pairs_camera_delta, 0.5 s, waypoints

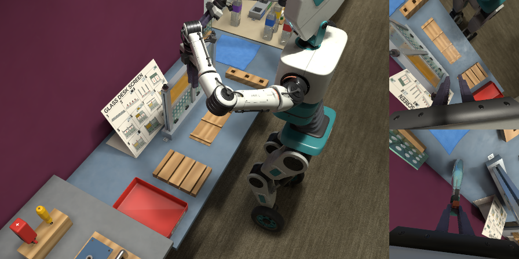R 16 -571 1936, -64 60 48, 23 75 -62, 20. L -6 -199 1450, 1 64 77, 51 66 -55, 26. Base. Camera 2108, -1 -64 -77

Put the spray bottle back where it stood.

R: position x=+1 y=+2 z=+2 rotation rx=+0.0 ry=-0.1 rz=+0.1 grip=-20 | L: position x=+0 y=+0 z=+0 | base forward=+0 left=+0 turn_left=+0.0
